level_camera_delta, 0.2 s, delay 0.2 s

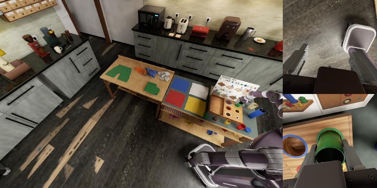R 1204 1202 656, 0 100 0, 89 0 -45, 53. L 351 949 40, 0 100 0, 88 0 47, 94. Base. Camera 1286, -2 82 57, 100 3 0

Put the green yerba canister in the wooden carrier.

R500504501500500500494 L500500500500500500500 B500500500
